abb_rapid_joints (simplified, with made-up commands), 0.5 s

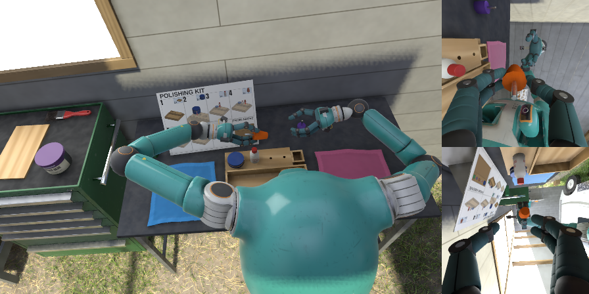R joints 41 49 -23 111 117 -55 -141, 422 -43 226, 0 97 -23, -100 1 4, 52, tips 0 -36 145, 12 34 147, -12 34 147. L joints 78 85 -85 115 3 41 -111, 394 112 223, -1 -97 -24, 0 -24 97, 30, tips 0 24 145, 12 -23 146, -12 -24 146. Torso joints 470. Base. Camera -321 149 1141, 59 8 -81, -2 -99 -12
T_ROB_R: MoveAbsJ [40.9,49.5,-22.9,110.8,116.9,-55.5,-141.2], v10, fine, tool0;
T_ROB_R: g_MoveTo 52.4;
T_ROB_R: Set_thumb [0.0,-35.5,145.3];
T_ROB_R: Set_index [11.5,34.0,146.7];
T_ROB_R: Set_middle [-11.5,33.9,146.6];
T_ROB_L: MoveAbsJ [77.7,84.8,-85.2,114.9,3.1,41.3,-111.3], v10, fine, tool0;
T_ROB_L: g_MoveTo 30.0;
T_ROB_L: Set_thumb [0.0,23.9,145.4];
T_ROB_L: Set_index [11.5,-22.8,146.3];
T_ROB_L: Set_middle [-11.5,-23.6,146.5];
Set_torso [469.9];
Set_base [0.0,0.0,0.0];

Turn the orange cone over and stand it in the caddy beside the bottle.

T_ROB_R: MoveAbsJ [33.4,43.7,-15.3,106.5,125.8,-58.7,-154.5], v80, fine, tool0;
T_ROB_R: g_MoveTo 52.5;
T_ROB_R: Set_thumb [0.0,-35.8,145.3];
T_ROB_R: Set_index [11.5,33.7,146.7];
T_ROB_R: Set_middle [-11.5,33.6,146.5];
T_ROB_L: MoveAbsJ [72.4,68.9,-77.0,109.3,14.3,36.7,-120.5], v200, fine, tool0;
T_ROB_L: g_MoveTo 15.3;
T_ROB_L: Set_thumb [0.0,15.0,143.1];
T_ROB_L: Set_index [11.5,-16.6,144.5];
T_ROB_L: Set_middle [-11.5,-16.9,144.7];
Set_base [-0.3,-0.1,0.0];
